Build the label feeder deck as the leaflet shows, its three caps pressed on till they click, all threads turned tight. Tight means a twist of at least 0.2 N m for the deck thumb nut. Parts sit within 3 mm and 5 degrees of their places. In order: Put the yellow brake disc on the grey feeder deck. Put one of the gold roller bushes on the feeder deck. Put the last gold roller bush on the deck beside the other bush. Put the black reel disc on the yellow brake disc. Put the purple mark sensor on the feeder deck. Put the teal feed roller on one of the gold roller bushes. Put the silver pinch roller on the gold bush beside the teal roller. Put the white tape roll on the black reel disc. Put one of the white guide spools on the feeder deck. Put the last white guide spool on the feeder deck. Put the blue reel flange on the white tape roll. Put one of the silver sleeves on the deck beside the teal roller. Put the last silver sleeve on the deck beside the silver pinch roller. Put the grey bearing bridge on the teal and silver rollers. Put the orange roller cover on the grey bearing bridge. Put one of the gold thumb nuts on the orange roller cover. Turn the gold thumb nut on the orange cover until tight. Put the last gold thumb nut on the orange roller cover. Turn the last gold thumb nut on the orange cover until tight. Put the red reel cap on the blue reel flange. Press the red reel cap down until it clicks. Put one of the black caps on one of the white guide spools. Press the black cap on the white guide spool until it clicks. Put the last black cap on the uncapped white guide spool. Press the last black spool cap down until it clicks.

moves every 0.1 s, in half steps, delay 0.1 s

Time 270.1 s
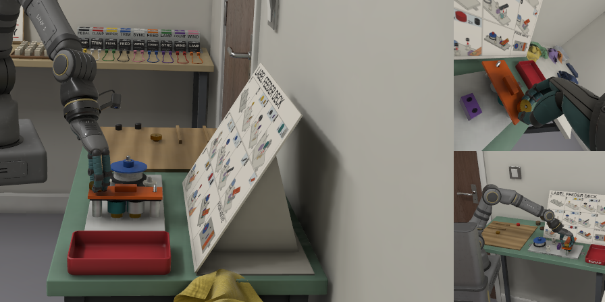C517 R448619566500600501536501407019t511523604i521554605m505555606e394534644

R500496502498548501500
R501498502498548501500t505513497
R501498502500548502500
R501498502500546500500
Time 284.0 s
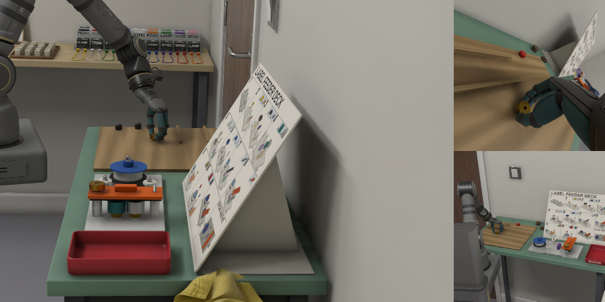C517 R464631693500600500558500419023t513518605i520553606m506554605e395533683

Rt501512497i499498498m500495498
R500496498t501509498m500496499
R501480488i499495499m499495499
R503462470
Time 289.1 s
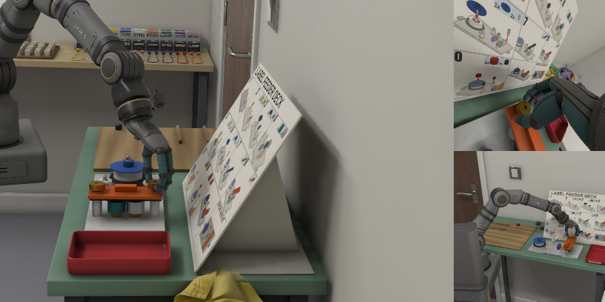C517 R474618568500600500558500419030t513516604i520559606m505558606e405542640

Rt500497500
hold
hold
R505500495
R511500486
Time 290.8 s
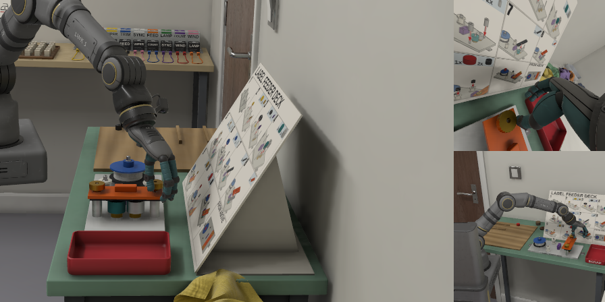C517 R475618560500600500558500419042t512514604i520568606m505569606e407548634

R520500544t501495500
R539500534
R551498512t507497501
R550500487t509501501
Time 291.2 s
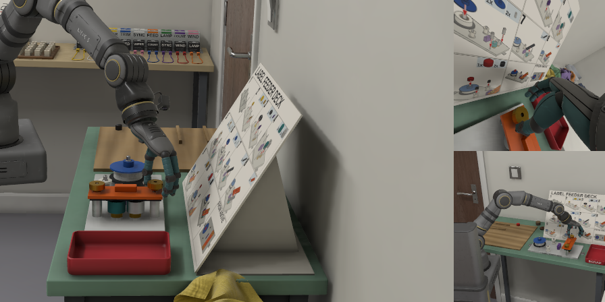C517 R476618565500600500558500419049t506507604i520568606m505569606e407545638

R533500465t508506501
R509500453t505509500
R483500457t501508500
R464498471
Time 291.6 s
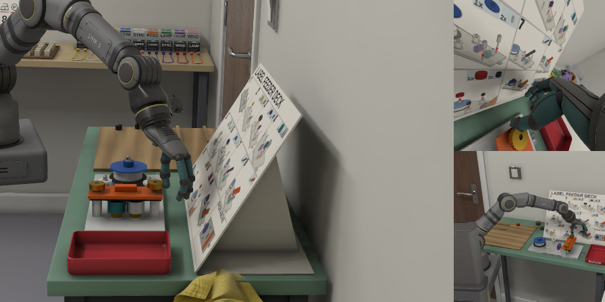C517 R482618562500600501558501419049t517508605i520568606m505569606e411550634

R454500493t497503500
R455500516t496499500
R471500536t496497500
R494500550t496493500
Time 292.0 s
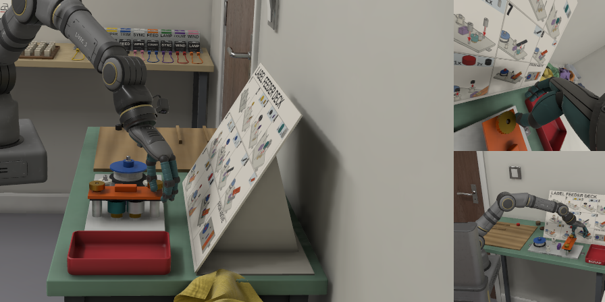C517 R476618559500600500558500419039t516517604i520568606m505569606e408548634

R520500548t499491500
R541500536t502491501
R552500514t507493501
R552500490t509499501
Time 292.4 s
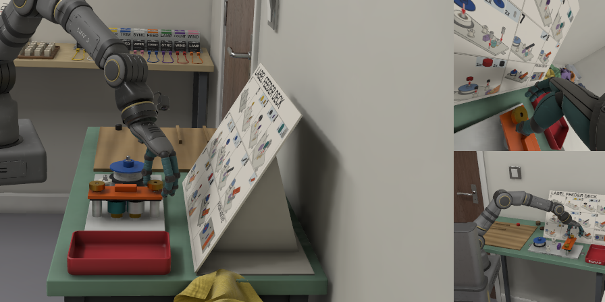C517 R477618566500600500558500419052t506505604i520568606m505569606e407545638

R535500467t508505501
R509500453t505508500
R483500457t501509500
R462500470t499507500
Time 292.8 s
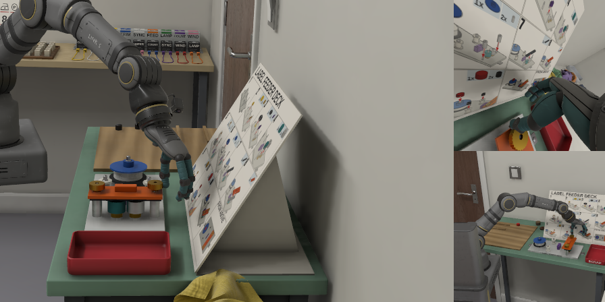C517 R482618561500600501558501419050t518506605i520568606m505569606e411550635

R455500491t495505500
R455500516t493501500
R471502536t493497500
R492502550t495493500
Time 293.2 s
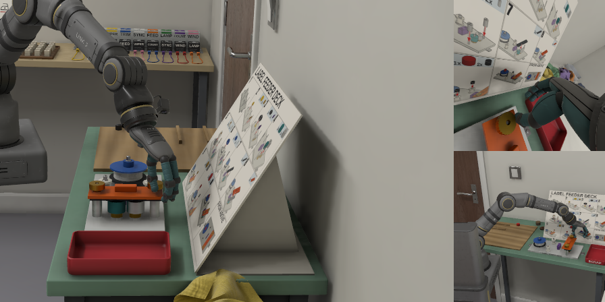C517 R475618559500600500558500418038t514518604i520568606m505569606e408548634

R518502547t498491500
R541500536t501491500
R552500516t506493501
R551500492t510498501
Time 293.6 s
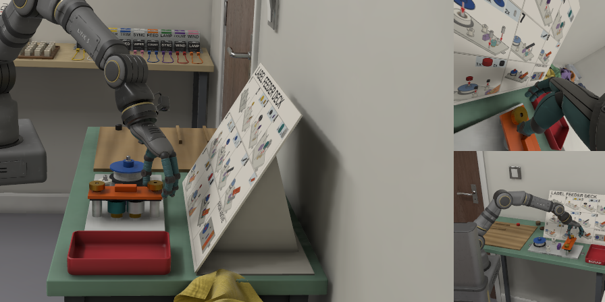C517 R477618565500600500558501419051t504505603i520568606m505569606e407545638

R535500467t511505501
R509500453t507509501
R484500455t503510500
R464498469t499509500
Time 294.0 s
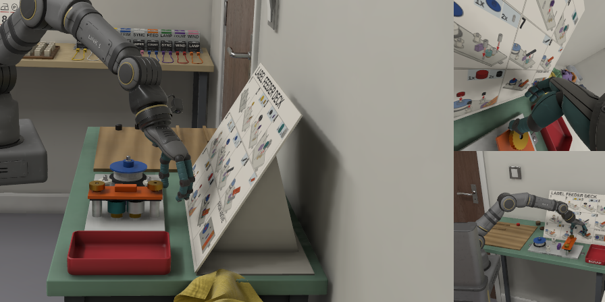C517 R482618561500600501558501419051t519505604i520568606m505569606e411550635

R455500491t495506500
R455500516t494502500
R469502536t492498500
R490502549t494494500
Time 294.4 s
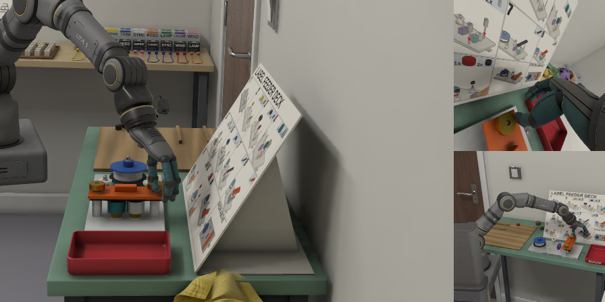C517 R475618559500600500558500418037t516519604i520568606m505569606e408548634

R506500553t497491501
R510498552t500489501
R509496541t505491501
Rt507495501
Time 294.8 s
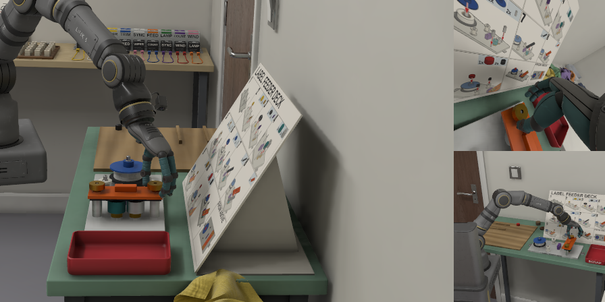C517 R475618567500600500558500419046t508510604i520568606m505569606e407544638

Rt504500500
Rt502502500
R501500502
hold
R500500500t500501500
R502500490
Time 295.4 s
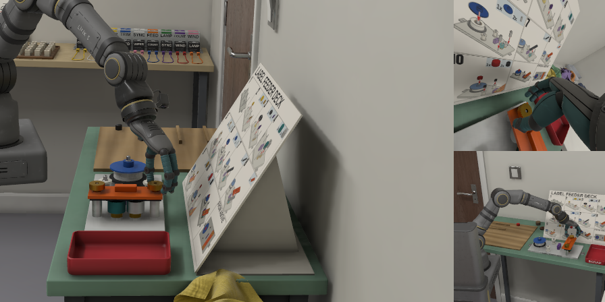C517 R475618569500600500558500419047t513509605i520568606m505569606e406543640

R507502481
R523502483
R535502490
R543500485
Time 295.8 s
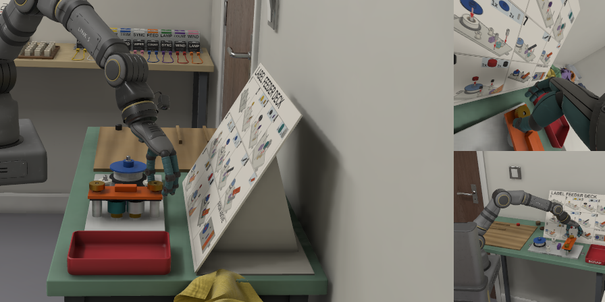C517 R476618567500600500558500419047t513509605i520568606m505569606e407544639

R539500472t501505500
R518500457t501507500
R495500452
R472500463t498506500
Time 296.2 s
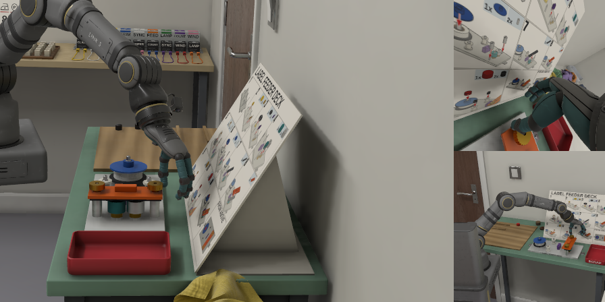C517 R482618563500600501558501419049t515507605i520568606m505569606e411550635

R456500479t497503500
R455500506t498500500
R463500528t498498500
R484500543t499497500
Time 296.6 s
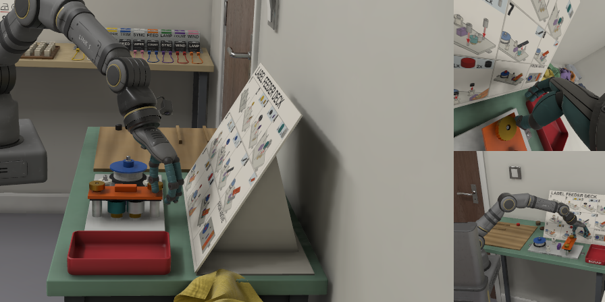C517 R477619558500600500558500419042t513514604i520568606m505569606e409549633

R507500549t500494500
R532500540t502493500
R547500526t505494501
R551500500t509498501
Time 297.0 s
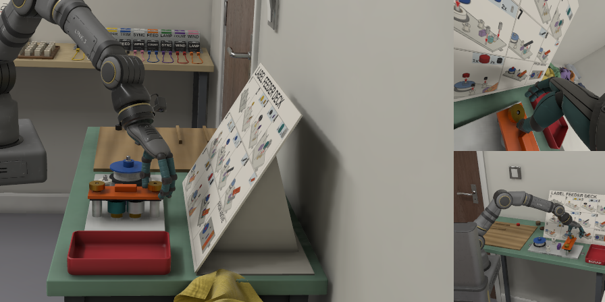C517 R475619564500600500558500419044t507512604i520568606m505569606e407545638

R544500478t510504501
R520502458t507507501
R497500454t503509500
R473500465t500506500
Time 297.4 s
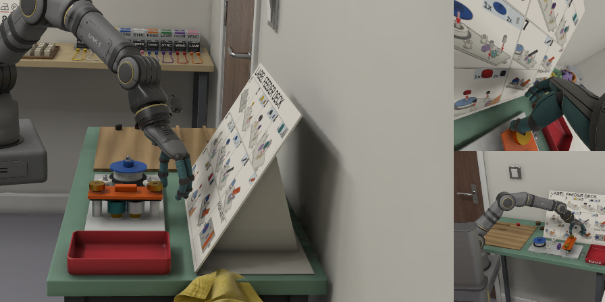C517 R482619563500600500558501419050t516506605i520568606m505569606e411550635

R457500482t497504500
R453500505t495502500
R461500528t494499500
R482500543t494495500e480468524
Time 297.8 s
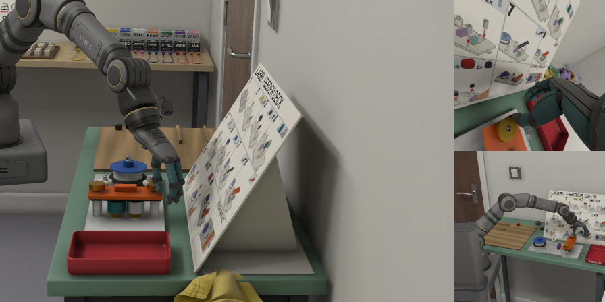C517 R478619558500600500558500418041t519515605i520568606m505569606e409549633

R506502551t496492500
R531502542t499490500
R547500528t503491500
R552500504t509494501
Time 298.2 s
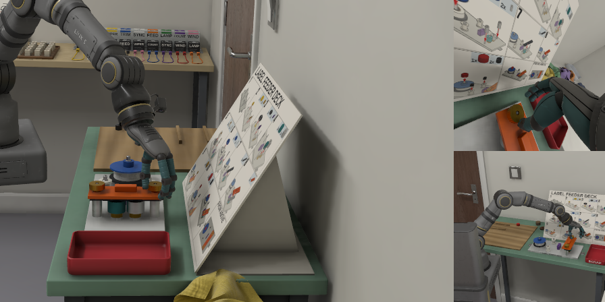C517 R475619563500600500558500419042t506514604i520568606m505569606e407545637

R549498483t512501501
R540496477t514507501
R531492481t514514501
R511486490t507516500
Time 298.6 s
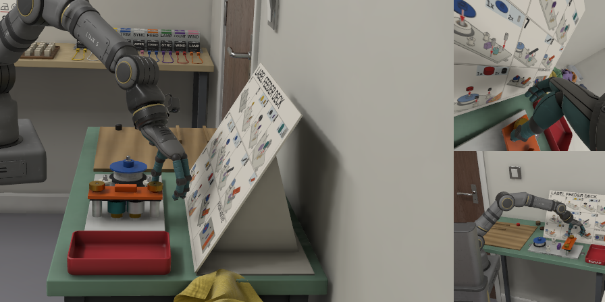C517 R482618564500600501558501419059t512497604i520568606m505569606e411549635

R490474508t500507500
R456476531t496502500
R431486547500494500500t495499500
R437498543500460500500
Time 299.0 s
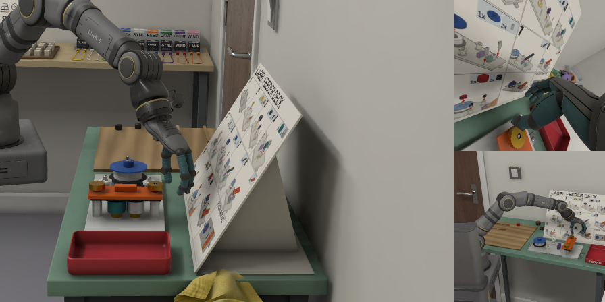C517 R482616564500600500558500419045t516511604i520568606m505569606e410548636

R463502526502420500500
R488500507500390500500
R500496500500378500500
R502492499500374498500
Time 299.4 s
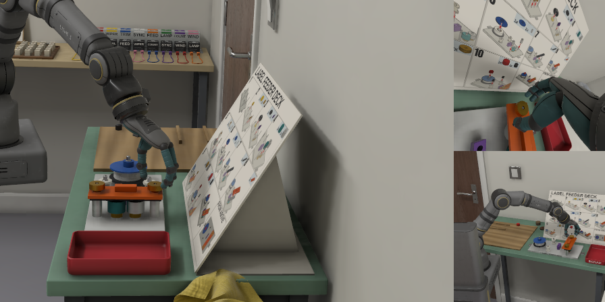C517 R473616569499600501577501436046t513510604i520568606m505569606e397542632

R502492499501374496500
R503494497501380496500
R501496496501386496500
R500500498502414499500
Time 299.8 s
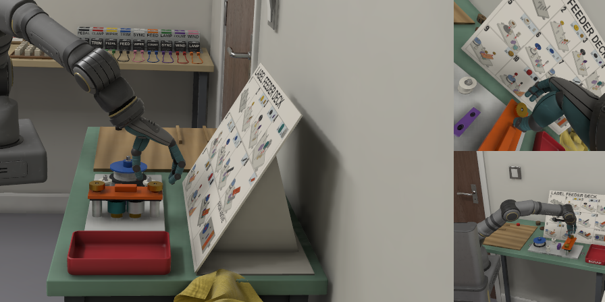C517 R474615569499600499599501511046t513510604i520568606m505569606e393554617

R498502501
hold
R500500502500496500500
hold
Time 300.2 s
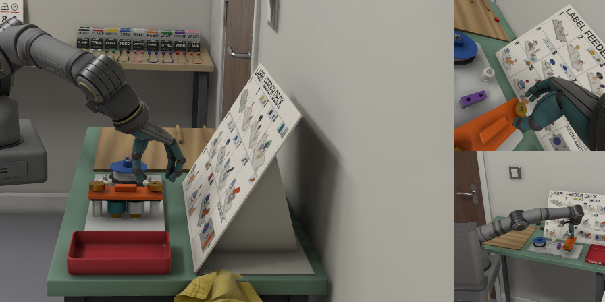C517 R473615569500600500588500547046t513510604i520568606m505569606e399567612

R502500500
hold
R500502502t499504501i500496500m501495500
R500508502t499505501i500495500
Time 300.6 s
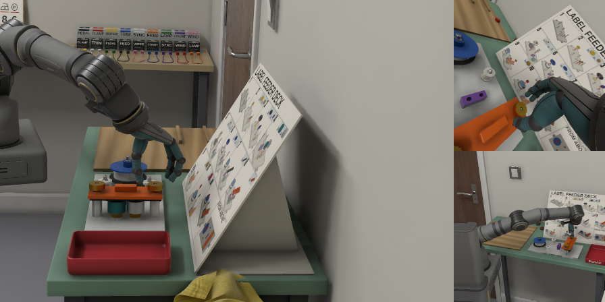C517 R473615569500600500588500548046t513510604i520568606m505569606e399567612

R501516502t500505500i500495499m500494499
R501518502t500505500i500494500m500494500
R501516502t500505500i500495500m500494500
Rt500504500i500496500m500495500
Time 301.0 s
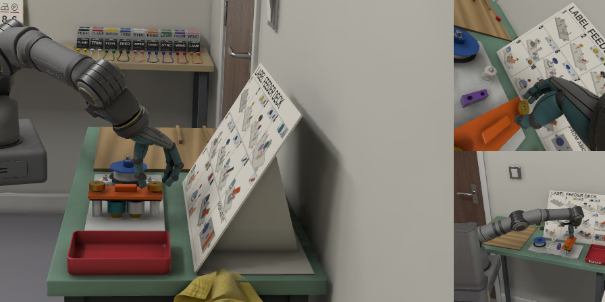C517 R474618569500600500588500548033t513516605i520561605m505562605e399567611

R500504500t500505500i500495500m500494500
Rt500505500i500495500m500494500
Rt500505500i500495500m500494500
Rt500503500i500495500m500499500
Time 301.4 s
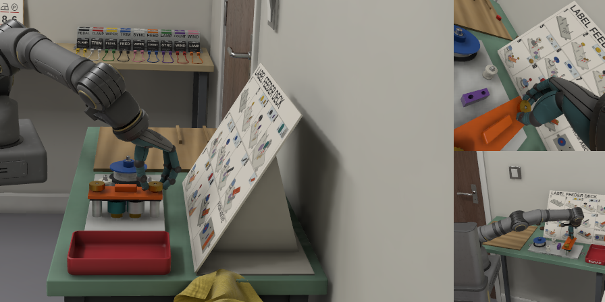C517 R473619569500600500588500548023t513521605i520556605m506556606e399567611

Rt500503499i500499500m500497499
Rt500508498i499497499m500495498
R502500500500512500500t501513496i499495498m499492497
R502498500500546500500t501515496i499493498m499491497
R502498500500582500500m499491497
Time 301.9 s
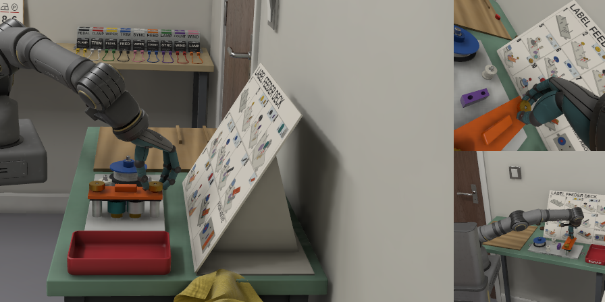C517 R474619569500600500589500545020t513522605i520554605m505555606e399567611

R500498502500608500500
R500498502500612500500t503515496
R500498502500592500500t506515496m500493497
R500498502500570500500
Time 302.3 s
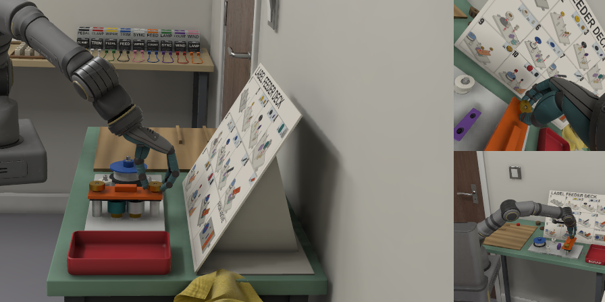C517 R474619569500600501599500489018t507523604i521553605m505554606e392551618

R500498502498554500500t511514496i498494498
R500498502498548501500
R500498502500546502500t512514497i498493498m499491497
R501498502500546502500
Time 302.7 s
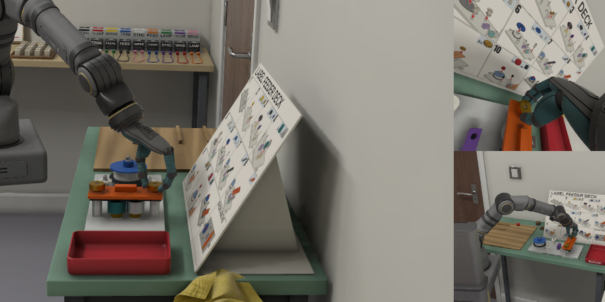C517 R473619569500600500590500457018t506524604i521554605m505555606e394544626

R501498502500546500500t513513497m499490496
R501498502500546500500
R501500504500546500500
R501498504500546502500
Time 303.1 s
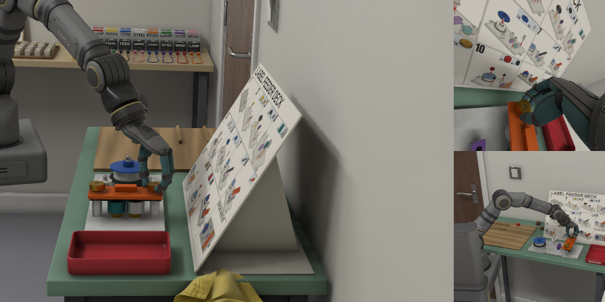C517 R473619569500600500578500438017t506524604i521554606m504554605e399542633

R503498505500546502500t514513496i497491497m500493497
R503498505500546502500
R504498507500546502500i497489496m500495498
R508498508500546502500
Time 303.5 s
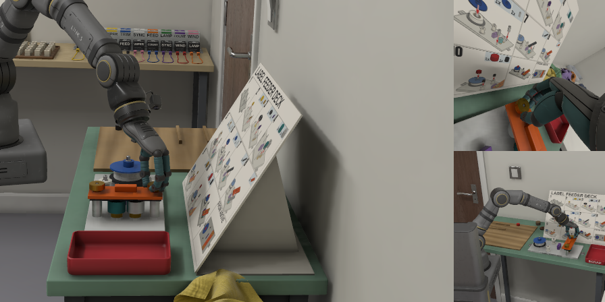C517 R473619568500600500557500418015t507526603i520555606m504551604e405542640

R508498508500546502500
R506498508500546502500
R507498506500546502500
R507498506498542500500
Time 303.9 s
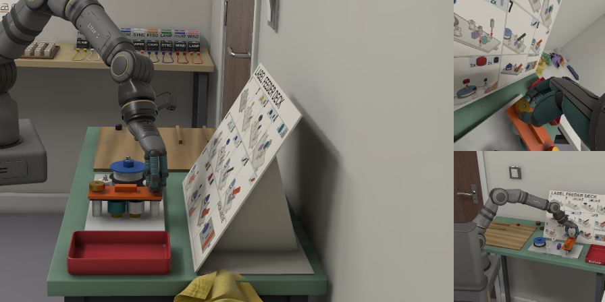C517 R473619568500600501534500406017t509524604i520555605m504552605e411544646

R507498506498528500500
Ri498491497
R507498506500506502500
hold
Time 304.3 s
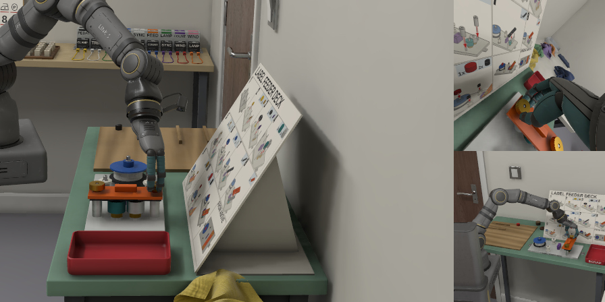C517 R473619569501600500519500402017t508524604i521555605m504553605e415546649

hold
Rt511512497m500495498
Rt505505499i499496499m500498499
R505498503t500499500i500501500m500501500
hold
Rt501498500i500502500m500502500
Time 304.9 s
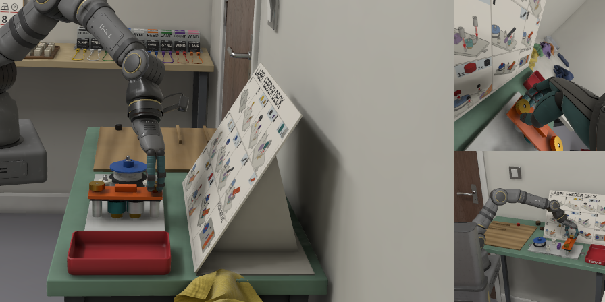C517 R473618569501600500518500402019t507523604i521556605m504554605e416547649

Rt501498500i500502500m500502500
Rt501496500i500504500m500504500
Rt504492501i499506500m501508500
Rt505494501m501509500
